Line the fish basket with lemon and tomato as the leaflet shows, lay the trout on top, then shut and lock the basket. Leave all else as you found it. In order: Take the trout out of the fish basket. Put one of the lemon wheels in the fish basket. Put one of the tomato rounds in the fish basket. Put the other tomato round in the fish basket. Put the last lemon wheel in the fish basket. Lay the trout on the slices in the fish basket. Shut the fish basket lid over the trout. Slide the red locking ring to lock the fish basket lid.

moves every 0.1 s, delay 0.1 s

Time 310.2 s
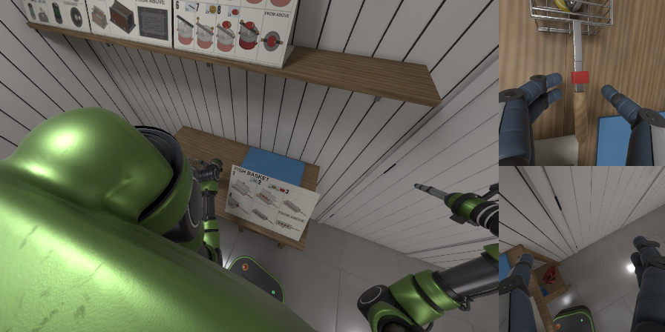C556 R651625303549574546569500427126t500425646i512574647m488574647e587648234 L445704383475589537539474588051t500534645i512467646m488467646e462659261

L492528509t500497500m500502500
L494520507t500494499i500505499m500505499
Lt500498500i500501500m500501500
Lt500501500
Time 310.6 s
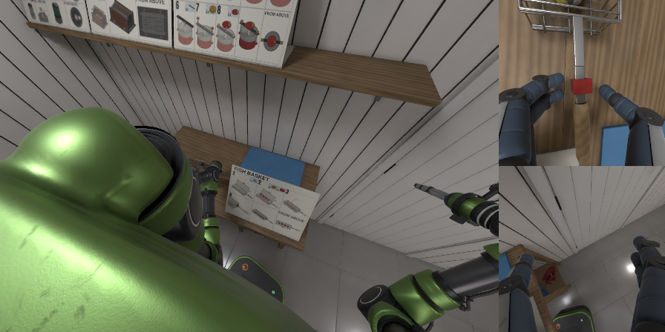C556 R651625303549574546569500427126t500425646i512574647m488574647e587648234 L443712385475590536539475589044t500530645i512470646m488470646e462659264

L499501499t500497501i500503501m500503501
Lt500489500i500511500m500511500
Lm500512500
Lt500499500i500504500m500504500
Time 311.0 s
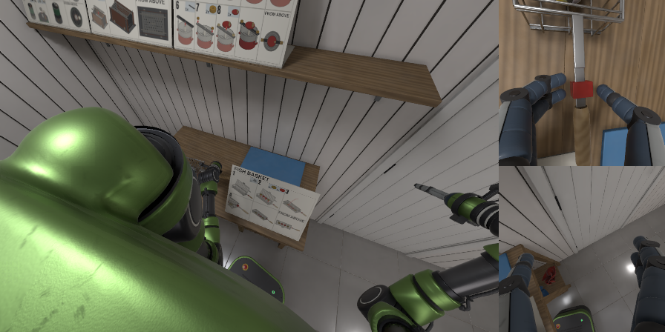C556 R651625303549574546569500427126t500425646i512574647m488574647e587648234 L443713386475590536539475589036t500526646i512473647m488473647e462659265

Lt500497499i500502499m500502499
Lt500494498i500504499m500504498
L498500500t500490497i500506498m500507498
L492499502
L484499504t500492497i500507498m500507498
